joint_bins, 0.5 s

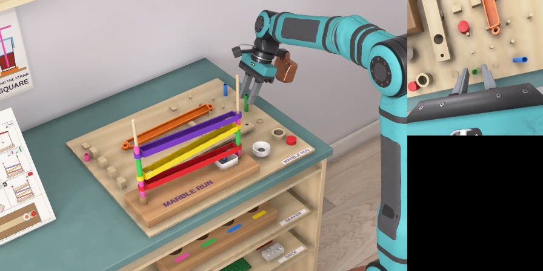R joints 13 6 106 25 73 75, 692 -50 58, 4 40 -91, 99 -10 0, 29. Camera -530 1051 1209, 63 -48 -62, -63 -77 -4

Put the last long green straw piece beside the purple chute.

128 128 128 128 128 128 19
